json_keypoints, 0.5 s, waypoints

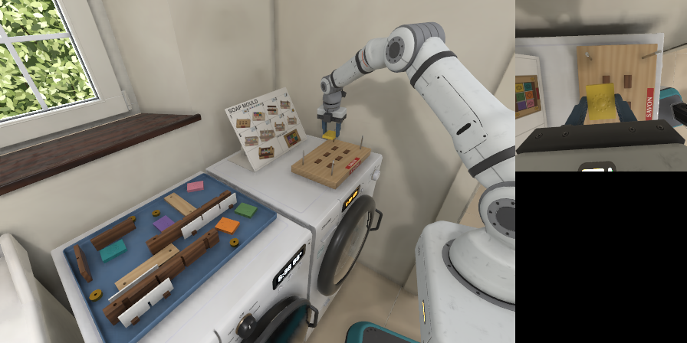R 493 -557 975, -5 -17 -98, -97 23 1, 49. Base. Camera 327 452 1424, 41 -73 -54, -89 -44 -7
{"arm": {"points": [498.4, -536.3, 1092.6, 526.6, -565.1, 974.4, 459.2, -549.5, 974.8]}, "base": [0.0, 0.0, 0.000]}

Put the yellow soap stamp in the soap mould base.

{"arm": {"points": [483.9, -558.4, 1040.0, 505.5, -587.8, 921.8, 448.3, -571.0, 922.2]}}
